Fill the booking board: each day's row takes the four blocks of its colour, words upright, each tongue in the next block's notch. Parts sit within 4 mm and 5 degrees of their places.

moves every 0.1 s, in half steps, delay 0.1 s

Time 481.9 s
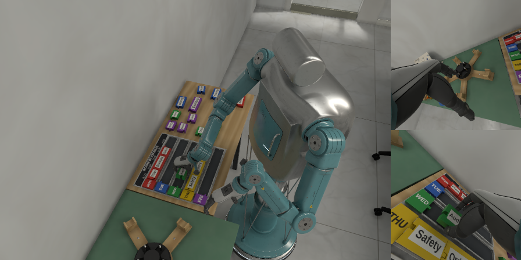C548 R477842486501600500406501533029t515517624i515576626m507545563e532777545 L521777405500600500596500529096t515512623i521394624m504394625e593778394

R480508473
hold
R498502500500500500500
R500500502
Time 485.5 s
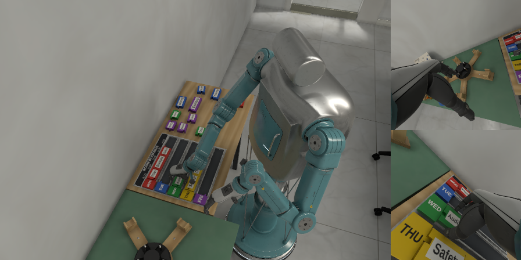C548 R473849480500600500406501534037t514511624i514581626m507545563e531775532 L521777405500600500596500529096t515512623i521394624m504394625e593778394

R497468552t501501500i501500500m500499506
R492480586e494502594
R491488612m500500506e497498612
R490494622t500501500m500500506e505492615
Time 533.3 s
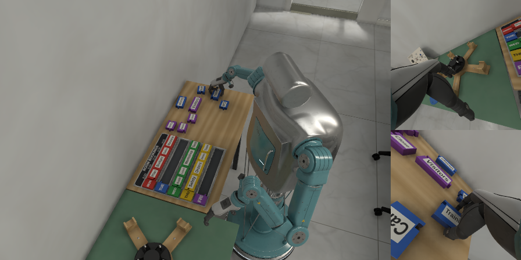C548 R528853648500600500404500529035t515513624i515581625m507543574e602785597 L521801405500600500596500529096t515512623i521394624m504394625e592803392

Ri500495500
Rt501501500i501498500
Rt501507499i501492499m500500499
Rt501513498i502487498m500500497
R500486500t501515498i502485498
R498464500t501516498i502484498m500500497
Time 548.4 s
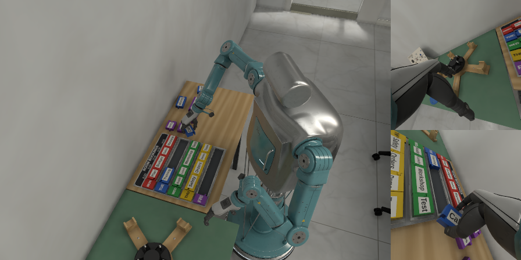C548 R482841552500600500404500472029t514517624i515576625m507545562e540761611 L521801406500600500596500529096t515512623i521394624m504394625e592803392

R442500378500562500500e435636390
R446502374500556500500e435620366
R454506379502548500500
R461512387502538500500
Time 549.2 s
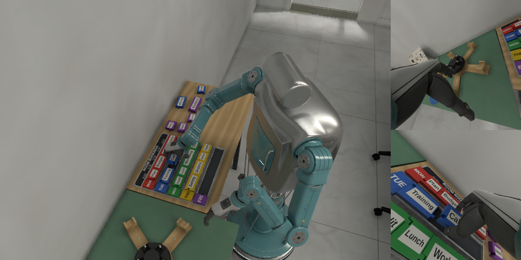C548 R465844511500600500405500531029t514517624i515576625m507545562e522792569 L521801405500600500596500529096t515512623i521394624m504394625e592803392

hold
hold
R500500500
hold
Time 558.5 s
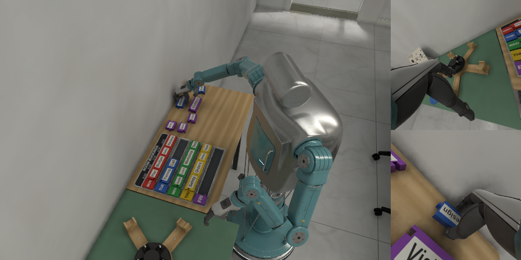C548 R472853630496600501403496523035t515513624i515581625m507543574e560772613 L521801405500600500596500529096t515512623i521394624m504394625e592803392

Rt500505500i500495500
hold
Rt500505500i500495500
Rt500502500i501498500
Rt500507499i501492499m500500499
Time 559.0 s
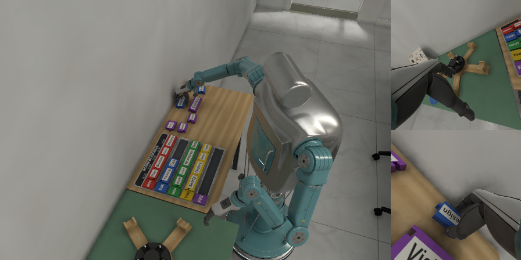C548 R472853630496600501403496523030t515515625i515578625m507543574e560772613 L521801405500600500596500529096t515512623i521394624m504394625e592803392

Rt501513498i502487498m500500497
R500488500t501515498i501485498
R502466500t501516498i501484498m500500497
R505452492502492498500m500500497
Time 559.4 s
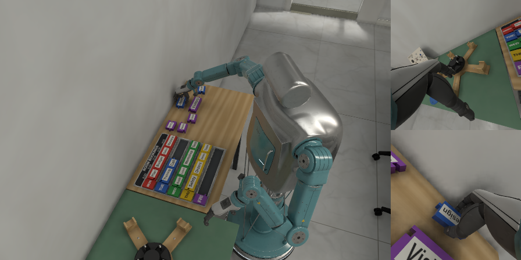C548 R472850630496600501403496523029t515517624i515576625m507543571e561770614 L521801405500600500596500529096t515512623i521394624m504394625e592803392

R508454474502480498500m500500497
R511462451500464498500t501516497m500500497
R517472427500444498500
R520482413500432498500m500500497
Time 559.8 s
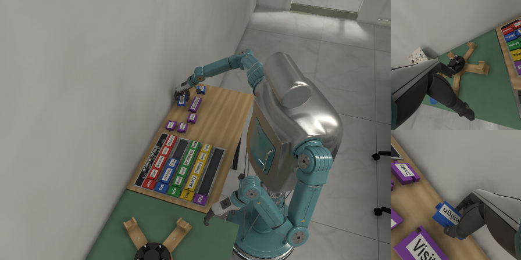C548 R475842621497600501400497498028t515517624i515576626m507543567e564761617 L521801405500600500596500529096t515512623i521394624m504394625e592803392

R518492409500428498500
R516498409500426498500i502484497m500500497
R514500409500426498500
R510498408500428498500
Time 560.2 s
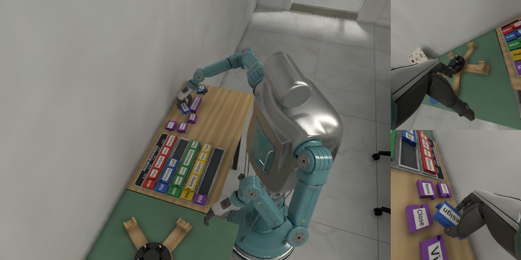C548 R478841604498600501411499454028t515517624i515576626m507543564e564762617 L521801405500600500596500529096t515512623i521394624m504394625e592803392

R508500410500428498500m500501499
R506500412498428498500
R504500414498428496500
R501498416500428496500
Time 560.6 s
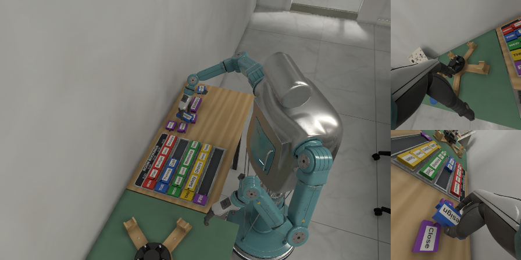C548 R480841583500600500452500412029t515517624i515576625m507544563e554767614 L521801405500600500596500529096t515512623i521394624m504394625e592803392

R499498416498428498500
R497500418498428498500
R495500416498428498500
R491498417498428498500
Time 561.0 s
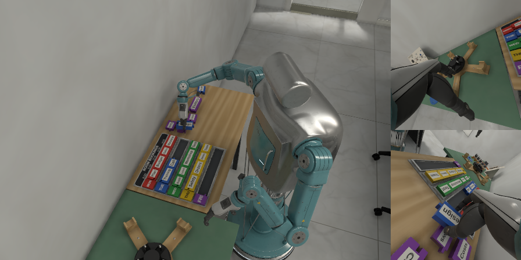C548 R480841566501600500503500400029t515517624i515576625m507544563e541776604 L521801405500600500596500529096t515512623i521394624m504394625e592803392

R489498417498428500500
R487500419498428500500
R485502421498428498500
R481502421498428498500
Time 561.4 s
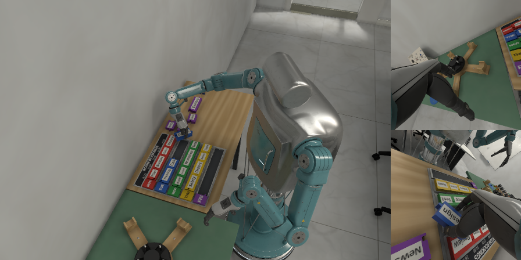C548 R478841551502600499547498412029t515517624i515576625m507544563e530781593 L521801405500600500596500529096t515512623i521394624m504394625e592803392

R479504420498428500500
R479508424498432500500
R480510433498438500500
R481508447498450500500
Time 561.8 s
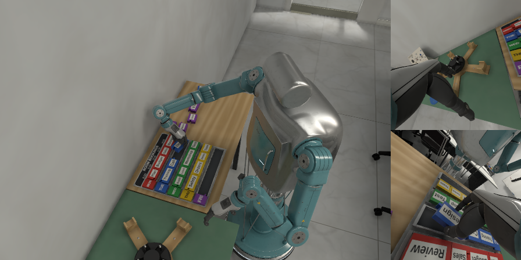C548 R473843535504600499584496446029t515517624i515576625m507544563e514782571 L521801405500600500596500529096t515512623i521394624m504394625e592803392

R486506463498464500500
R493504480498480500500
R497502492500492500500
hold
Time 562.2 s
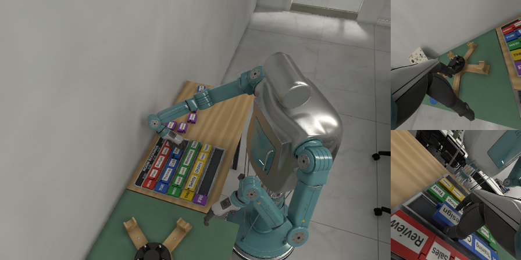C548 R471844528504600499594495467029t515517624i515576625m507544563e507778555 L521801405500600500596500529096t515512623i521394624m504394625e592803392

hold
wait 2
R502502498
R502506498
R500510500
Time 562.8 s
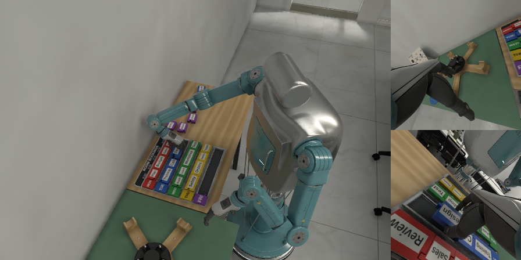C548 R471844527504600499594496467029t515517624i515576625m507544563e507779555 L521801405500600500596500529096t515512623i521394624m504394625e592803392

R500512500
R500512500
R500512500
R500510500
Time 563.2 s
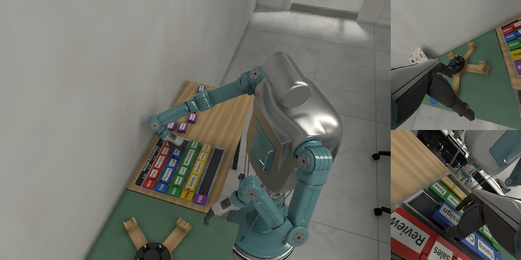C548 R471847527504600499594495467029t515517624i515576625m507544563e507779553 L521801405500600500596500529096t515512623i521394624m504394625e592803392

R500510500
R500512500
R498512498
R498512498
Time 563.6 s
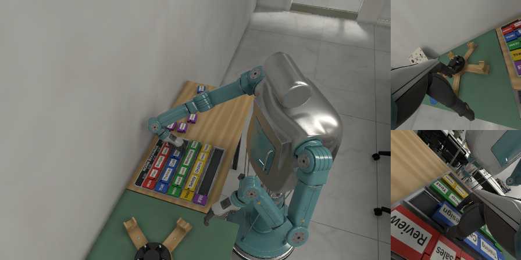C548 R471849527504600499594495467029t515517624i515576625m507544563e507779552 L521801405500600500596500529096t515512623i521394624m504394625e592803392

R500512498
R500510498
hold
hold
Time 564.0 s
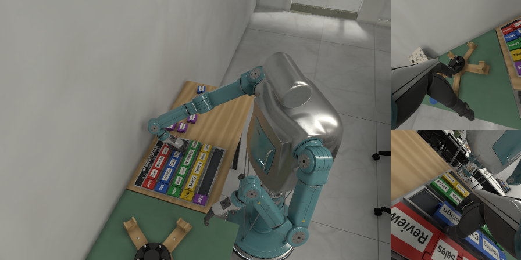C548 R471851527504600499594496467029t516517624i515576625m507544563e506778548 L521801405500600500596500529096t515512623i521394624m504394625e592803392

Rt499515498m500501499
hold
R500500500500500500500
hold
hold
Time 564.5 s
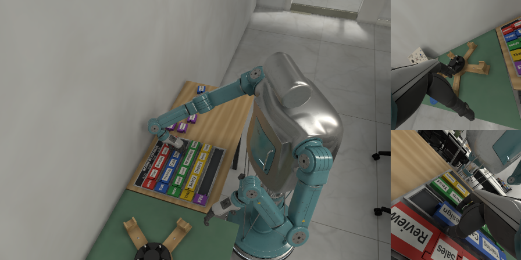C548 R471851527504600499594496467029t515517624i515576625m507545562e506778549 L521801405500600500596500529096t515512623i521394624m504394625e592803392

hold
Rt500514498i502486498
Rt500506499i501494499
Rt500499500i500501500
hold
Rt500498500i500501500
Rt500498500i500502500
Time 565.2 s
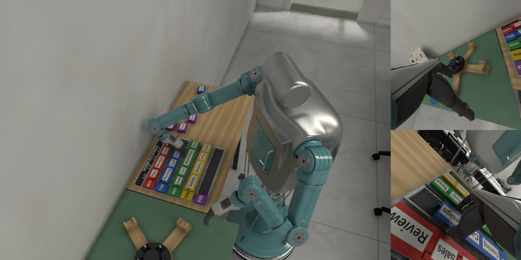C548 R471851527504600499594496467032t515515624i515578626m507545562e506778549 L521801405500600500596500529096t515512623i521394624m504394625e592803392

Rt500496500i500503500
hold
Rt500497500
R500486500t500496500
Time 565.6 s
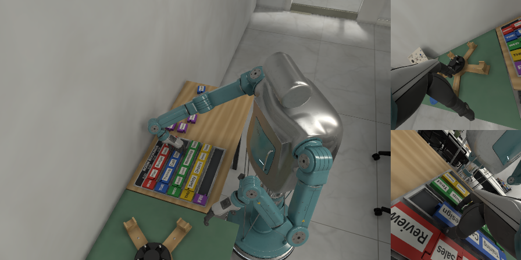C548 R471851527504600499594496467035t515514624i515581626m507545562e506778549 L521801405500600500596500529096t515512623i521394624m504394625e592803392

R500464502
R503460510500510500500t500499500
R507468522500524500500t500501500m500499504
R514478539500542500500t500502500m500499506
